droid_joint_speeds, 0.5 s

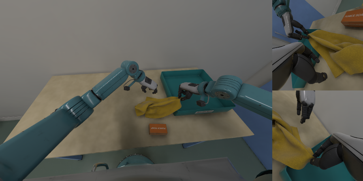R joints 25 73 -30 130 51 -58 32, 431 -291 911, 2 1 -100, 94 34 2, 0, tips 16 35 125, 17 51 126, 6 45 63. L joints 62 -3 -54 69 66 -72 -60, 498 -120 895, 22 -10 -97, 31 95 -3, 22, tips 15 -21 124, 15 -73 125, 6 -43 74. Torso joints 295. Base. Head -5 51. Camera 149 -7 1346, 63 -5 -77, -8 -100 0

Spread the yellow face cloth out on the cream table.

[0.00, 0.00, 0.00, 0.00, 0.00, 0.00, 0.00, 1.00, 0.000, 0.000, 0.000, 0.000, 0.000, 0.000, 0.000, 0.000, 0.000, 0.08, -0.08, -0.29, -0.26, 0.18, 0.30, -0.14, 0.76, 0.000, 0.000, 0.000, 0.000, 0.000, 0.000, 0.000, 0.000, 0.000, 0.000, 0.000, 0.000, 0.000, 0.00, 0.00]
